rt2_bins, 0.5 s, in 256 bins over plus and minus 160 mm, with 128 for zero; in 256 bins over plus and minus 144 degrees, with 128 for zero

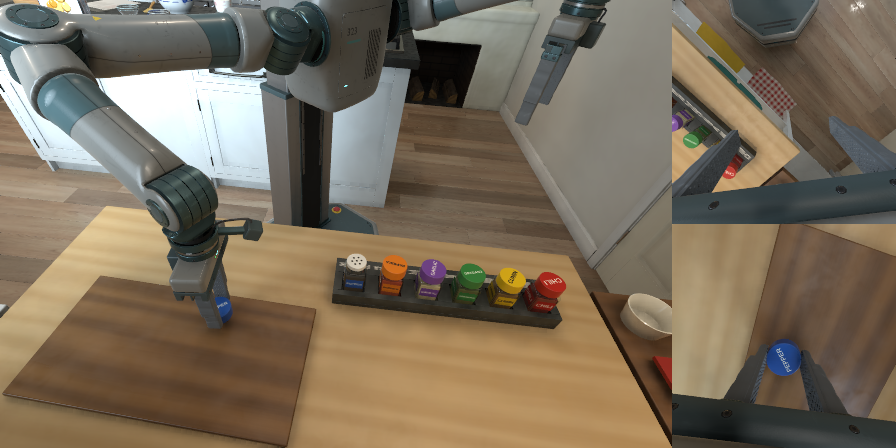R 335 -661 46, 0 0 -100, 66 -75 0, 46. L 586 -17 318, 0 0 -100, 0 100 0, 128. Base. Camera 703 -799 593, -45 58 -68, 75 65 5

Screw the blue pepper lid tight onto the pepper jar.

0 175 196 162 128 128 178 183 128 128 128 128 128 128 0 128 128 128
